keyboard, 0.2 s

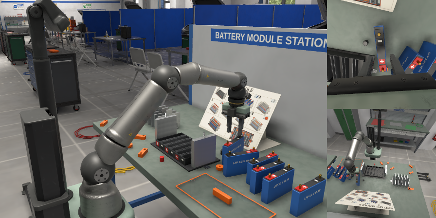R 303 496 1201, 0 100 0, 74 0 -67, 42. Base. Camera 634, -1 31 95, 100 2 0

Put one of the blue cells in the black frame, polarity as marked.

> d1 f4 w1
